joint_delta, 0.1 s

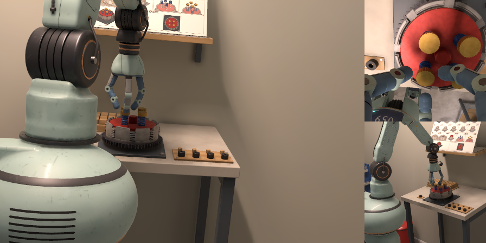R joints 20 13 127 3 35 92, 346 -129 129, 0 0 -100, -41 -91 0, 38, tips 0 -27 146, 23 14 147, -23 14 147. Torso joints 311. Base. Camera -1035 -135 431, 97 -11 -24, -9 -99 9

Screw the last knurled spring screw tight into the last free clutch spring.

R499500500499500207501t500500500i501500500m500500500 B500500500
